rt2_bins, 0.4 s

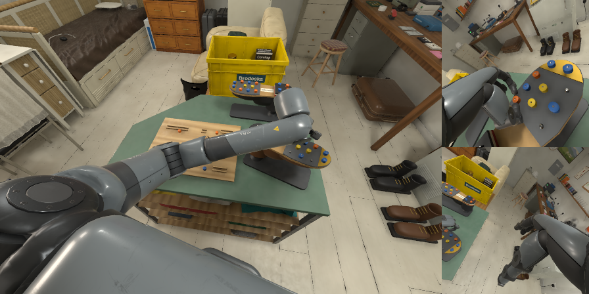R 506 -335 1281, 0 0 -100, 100 0 0, 96, tips 17 -13 122, 29 106 123, 6 107 125, -18 107 121. L 587 -77 897, 0 0 -100, -88 47 0, 10, tips 17 -27 107, 25 -63 109, 6 -44 68, -13 -41 60. Base. Head 21 53. Camera 120 27 1367, 57 22 -79, 36 -93 0

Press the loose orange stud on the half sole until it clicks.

0 128 128 128 128 128 128 0 128 128 128 128 128 128 128 128 128 128 128 128 126 128 140 128 128 128 233 129 128 128 128 128 128 128 128 130 128 128 130 128 128 128 128 128
